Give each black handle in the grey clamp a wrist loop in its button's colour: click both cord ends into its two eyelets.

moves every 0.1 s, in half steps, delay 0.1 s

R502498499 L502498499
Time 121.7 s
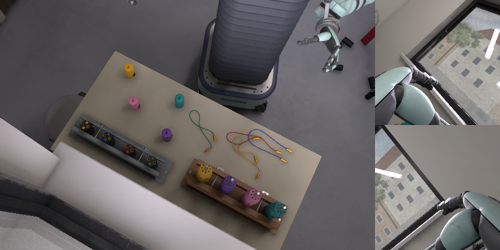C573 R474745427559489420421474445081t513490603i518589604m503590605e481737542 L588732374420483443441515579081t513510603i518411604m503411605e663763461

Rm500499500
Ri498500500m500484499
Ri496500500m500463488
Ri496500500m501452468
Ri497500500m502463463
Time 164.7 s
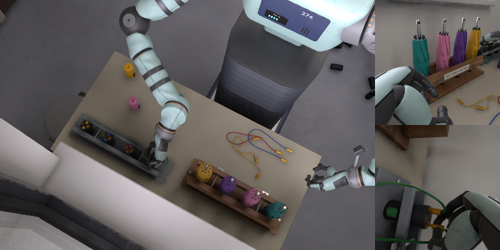C573 R473805316433573485517495402000t511532588i515548592m505538553e464752408 L599791304448570548568500573008t515475590i515446591m505464562e684770356

R503512505
hold
hold
R505498504t506513494i503484489 L457504516500506500500
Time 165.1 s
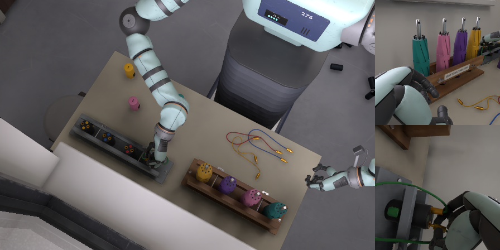C573 R472805316433573485517495402000t510533588i516548592m505538553e464752408 L599791304448570548568500573008t515475590i515446591m505464562e684770356

R505486502t506510495i503486491e495490496 L413510533501512502500
R503482501t505508496i502488493e497488495 L399512540501514502500
R503482501498500501500t504508496i502490494e498492496 L401512544500516500500
R501484502t502504498i501494497 L405510546500516500500
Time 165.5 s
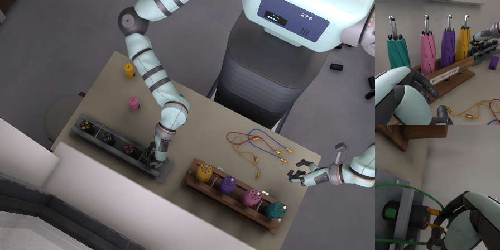C573 R473803316434573485517495402000t513532589i515547592m505538553e464751408 L584794310451570552573500568008t515475590i515446591m505464562e676774352

R501488502t501502499i500497498 L405512546500516500500e428530475
Rm500500501 L404510544500514500500e422528481
Rm500499501 L405510544498514501500e423524482
Ri500498499m500499502 L412508540497512499500e427520487
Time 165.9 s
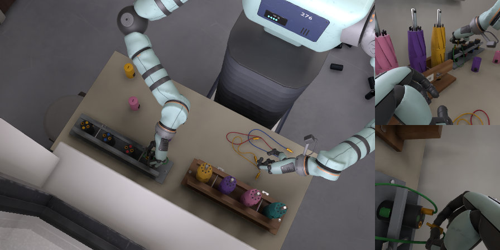C573 R473801316433573485517495402000t513531590i515547592m505538553e463749408 L563797320458570558581500559008t515475590i515446591m505464562e661780346

L426504535497508499500
L458500523
Rt500502499m500500501 L489498508
Rm500500501
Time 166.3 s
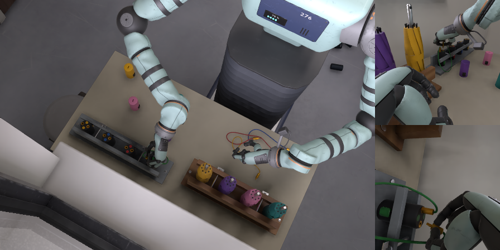C573 R473802316433573485517495402000t513531590i515547592m505537555e463749408 L547799327462571560585500553008t515475590i515446591m505464562e648784344

hold
Rm500500501
hold
R501498502500500504500
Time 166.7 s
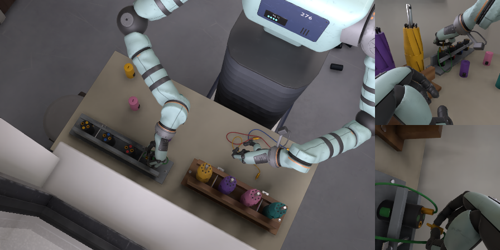C573 R473802316433573485517495402000t513531590i515547592m505537556e463749408 L547799327462571560585500553008t515475590i515446591m505464562e648784344

R503500501500500516500
R504500503499500523500
R504502503500500525500
R503502501500500525500
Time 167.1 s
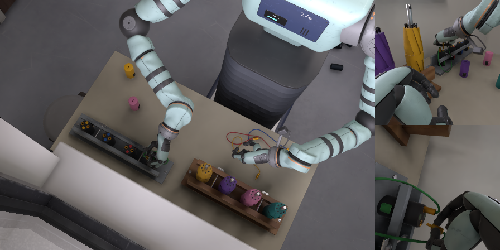C573 R473802316425564484518496402000t513531590i515547592m505537556e465751407 L547799327462571560585500553008t515475590i515446591m505464562e648784344

R503502501500500525500
R501500502500500518500
hold
R501496502499500503500
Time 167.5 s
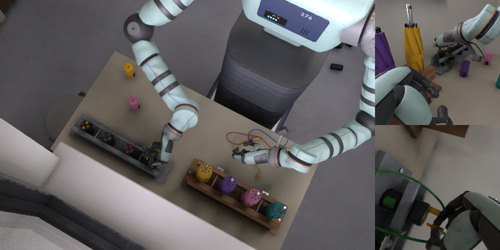C573 R473802316416552484518499402000t513531590i515547592m505537556e468755405 L547799326462571560585500553008t515475590i515446591m505464562e648784344

hold
hold
R503502501502500504500
R503506501503502505500
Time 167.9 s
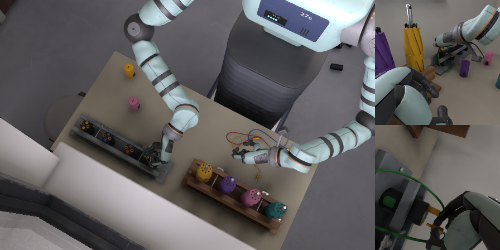C573 R473802316415551484518500402000t513531590i515547592m505537556e468755405 L547799327462571560585500553008t515475590i515446591m505464562e648784344

R500506500502508504500
R500504500501512502500
R501504502500514500500
R501504502500514500500
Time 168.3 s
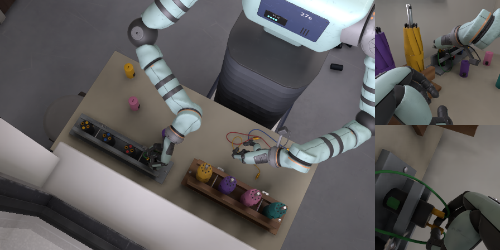C573 R472804316413549491511501401000t513531590i515547592m505537556e470757403 L547799327462571560585500553008t515475590i515446591m505464562e648784344

R501500502500510500500
Rt501503498i501497498
Rt501504498i501496498m500500499
Rm500501498
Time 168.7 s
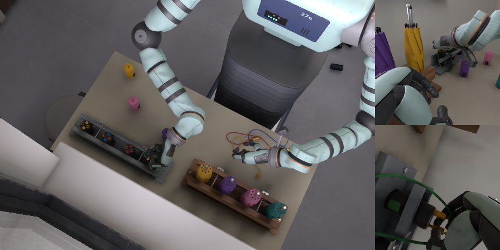C573 R473805316413549496505501400000t513531589i516547592m505537556e473760402 L547799326462571560585500553008t515475590i515446591m505464562e648784344

Rt501507497i501493497
Rt502513493i502488493
R500502504t503518488i504482487
R500504504
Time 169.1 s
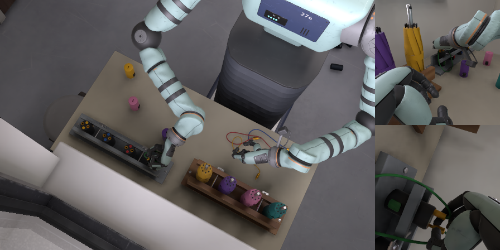C573 R473805316413549496505501400000t512531589i516547592m505538554e473760402 L547799327462571560585500553008t515475590i515446591m505464562e648784344

R500506504500498500500t504519488i504481486m500500499
R500508504500492500500t506518489i505480485
R500510504500488500500e487486505
R498510505500484500500
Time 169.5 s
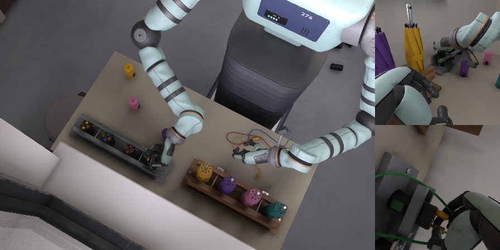C573 R473806316413549493509501400000t512532589i515548593m505538553e472759402 L547799327462571560585500553008t515475590i515446591m505464562e648784344

R498510505502484499500
R498512505502490499500
R498514505
hold
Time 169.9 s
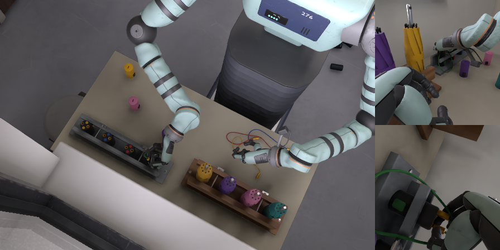C573 R473806316414549485518501402000t512532589i515547593m505538553e469756404 L547799327462571560585500553008t515475590i515446591m505464562e648784344

hold
R497514504505500488500
R497514504509500479500
R499508503508498485500
R499502503t505518489
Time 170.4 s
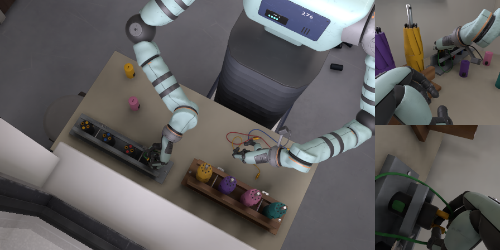C573 R473806316418556487517502402000t513532589i515547593m505538553e468755404 L547799327462571560585501553008t515475590i515446591m505464562e648784344

Rt504513492i504485489m500499502
R502502504t502502498i501497496m500500505
Rt502494501i500506498m500498507
R502500504500500500500t502493502i499507499m500500504
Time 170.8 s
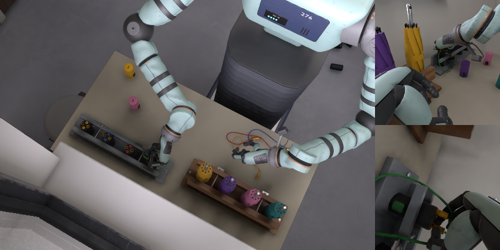C573 R472806316420558487518503402000t513532589i515547592m505537555e467754404 L547799326462571560585500553008t515475590i515446591m505464562e648784344

Rt502492502i499507500m500500502
Rt500496501i499506501m500500503
Rt500499500m500500503
Rm500500504
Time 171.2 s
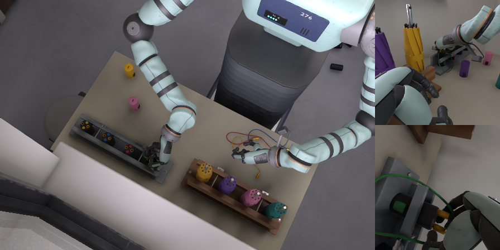C573 R473806316420558487518503402008t515524591i515554591m505537560e467754405 L547799327462571560585500553008t515475590i515446591m505464562e648784344

Ri500501501m499500504
hold
Ri500500501
Ri500499501
R500498500499502498500
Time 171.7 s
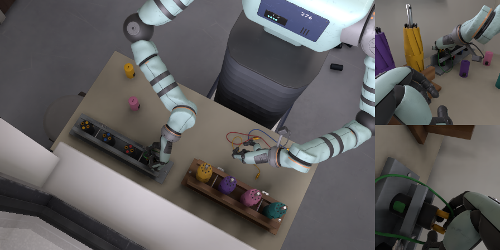C573 R473806316420558487518503402009t515525591i515556592m505536564e467754405 L547799327462571560585500553008t515475590i515446591m505464562e648784344

R498496501495506491500
R496490502492510484500i500499500
R496486500488510482500m501501500
R497488499488510482500m501500499
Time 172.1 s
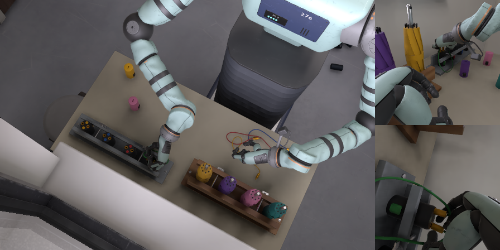C573 R472805316425565488513497401008t515525591i515555592m505536565e467754406 L547799326462571560585500553008t515475590i515446591m505464562e648784344

R499492503492508489500i500499499
Rm500500498
R501496502500500500500
Rt500502500i500497500
Rt500504500i501495500
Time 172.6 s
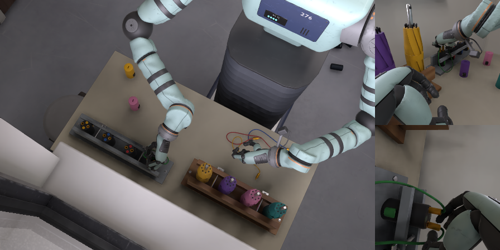C573 R472804316429569488508492401008t515525591i515554591m505536562e467755407 L547799327462571560585500553008t515475590i515446591m505464562e648784344

hold
Ri501495500
Rt500502500i500495500
Rt500502500i499500500
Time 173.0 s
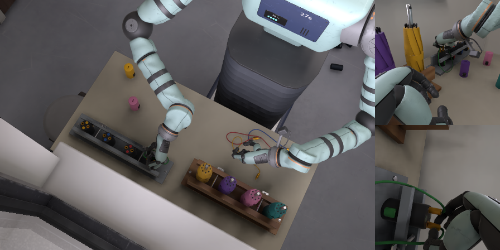C573 R472804316429569488508492401001t515529591i516549592m505536562e467755407 L547799327462571560585500553008t515475590i515446591m505464562e648784344

Rt500503500i500501500
Rt500502498i501496498
Rt501510494i502488494m500500498
Rt502516489i504482488m500500497
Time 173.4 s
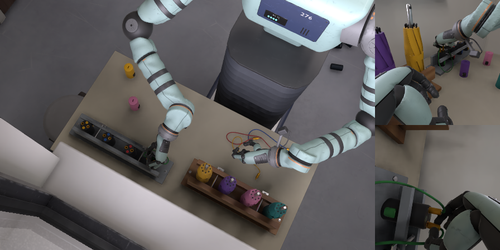C573 R472804316429569488508492401000t515530590i516548592m505536562e467755407 L547799327462571560585500553008t515475590i515446591m505464562e648784344

Rt503517489i503482487
Rt503518488i501481486m500500497
Rt504516490i503482488m500500497
R499498503t503513493i503486491
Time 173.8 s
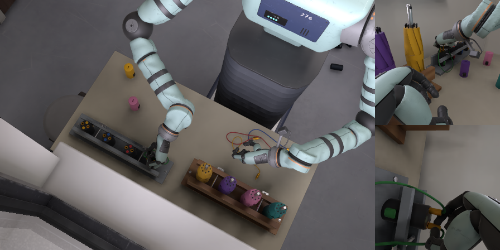C573 R472804316429569488508492401000t514531590i516547592m505537559e467755407 L547799326462571560585500553008t515475590i515446591m505464562e648784344

R499502503t502509495i502489494m500500497
R499504503t503511493i503488492
R500506504t503513492i503486490m500500498
R498508505t504515491i504484489m500500498
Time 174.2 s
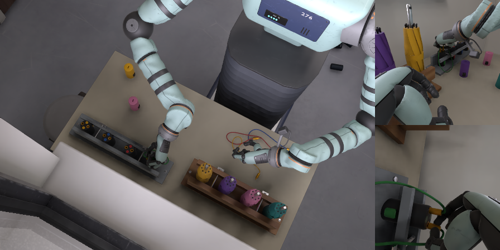C573 R472805316429569488508491401000t514531590i515547592m505537555e467755407 L547799327462571560585500553008t515475590i515446591m505464562e648784344

R498510505t504516490i504483488
R498510505t504518489i504481486m500501498e499498498
R498512505
hold
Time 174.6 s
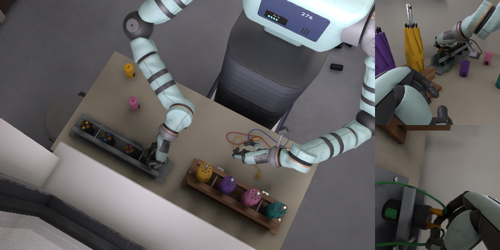C573 R472805316429569488508491401000t514531590i515547592m505537553e467755407 L547799327462571560585500553008t515475590i515446591m505464562e648784344

R498512505
hold
hold
R498512505508500498500
